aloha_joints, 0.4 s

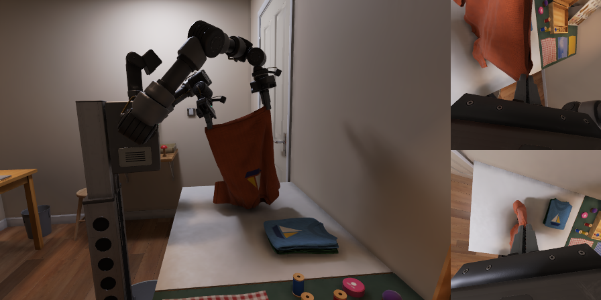R joints 143 1 -131 71 -75 49 -50, 591 -146 452, 19 -10 -98, 29 -95 15, 3. L joints 123 14 -88 125 -41 8 8, 349 -98 373, 1 -67 -74, -50 -65 57, 3. Torso joints 717. Base. Camera 148 -1148 468, 24 95 -18, 97 -25 -2
[2.138, 0.253, -1.538, 2.188, -0.718, 0.136, 0.139, 0.02, 2.487, 0.024, -2.291, 1.236, -1.309, 0.855, -0.867, 0.03, 0.717, 0.000, 0.000, 0.000]

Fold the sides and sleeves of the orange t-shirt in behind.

[2.257, 0.186, -1.489, 2.101, -0.771, 0.283, 0.379, 0.00, 2.496, 0.028, -2.326, 1.237, -1.308, 0.868, -0.670, 0.03, 0.718, 0.000, 0.000, 0.000]
